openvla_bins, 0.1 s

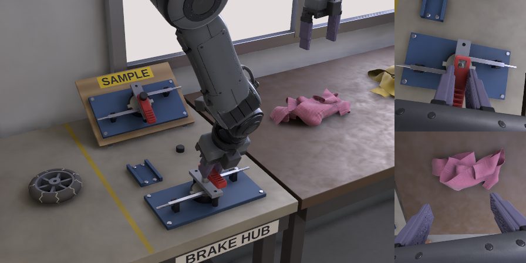R 321 -242 1450, -1 86 50, 79 -30 53, 94. L 29 79 1179, -24 54 81, 88 -24 41, 22. Base. Camera 759, 0 -86 -50

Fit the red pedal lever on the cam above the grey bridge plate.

128 128 128 128 128 128 255 128 128 128 128 128 128 0 128 128 128
